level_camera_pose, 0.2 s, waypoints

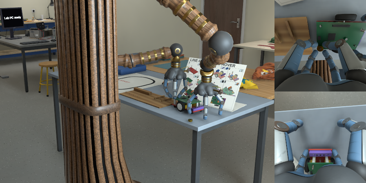R 389 662 1928, 0 100 0, -99 0 16, 152, tips 0 -86 179, 86 0 179, 0 86 179, -86 0 179. L 229 607 2084, 0 100 0, 99 0 -14, 29, tips 0 24 178, 25 0 178, 0 -25 179, -25 0 178. Base. Camera 1467, 0 27 96, 100 1 0
R597666732500600500401500516152t500500500i500500500m500500500r500500500 L557652771500600500599500486029t500500500i500500500m500500500r500500500 B500500500

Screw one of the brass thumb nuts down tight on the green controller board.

Ri500500501r500500501 L557652771500600500599500485027t500499500m500502500
